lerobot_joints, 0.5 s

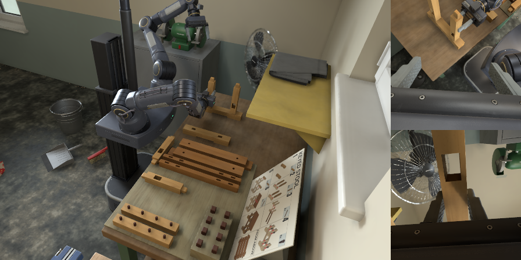R joints -9 66 25 112 111 48 -4, 345 230 138, 0 100 0, -100 0 1, 34. L joints -32 -49 -28 96 -16 101 -49, 193 386 377, 43 -44 -79, -71 -71 0, 110. Torso joints 469. Base. Camera 733 -1076 928, -26 74 -62, 92 38 5
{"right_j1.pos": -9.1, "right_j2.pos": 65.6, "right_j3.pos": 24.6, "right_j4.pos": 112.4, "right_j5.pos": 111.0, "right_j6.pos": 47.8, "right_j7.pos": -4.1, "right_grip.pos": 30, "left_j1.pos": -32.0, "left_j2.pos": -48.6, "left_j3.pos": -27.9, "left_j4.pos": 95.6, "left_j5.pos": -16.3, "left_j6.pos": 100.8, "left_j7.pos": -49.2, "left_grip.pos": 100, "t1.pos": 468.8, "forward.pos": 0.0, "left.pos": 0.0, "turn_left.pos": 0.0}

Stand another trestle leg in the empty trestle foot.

{"right_j1.pos": -7.8, "right_j2.pos": 64.9, "right_j3.pos": 24.2, "right_j4.pos": 113.6, "right_j5.pos": 109.9, "right_j6.pos": 48.4, "right_j7.pos": -4.0, "right_grip.pos": 40, "left_j1.pos": -32.0, "left_j2.pos": -48.6, "left_j3.pos": -27.8, "left_j4.pos": 95.6, "left_j5.pos": -16.2, "left_j6.pos": 100.8, "left_j7.pos": -49.2, "left_grip.pos": 100, "t1.pos": 468.7, "forward.pos": 0.1, "left.pos": 0.2, "turn_left.pos": 0.0}
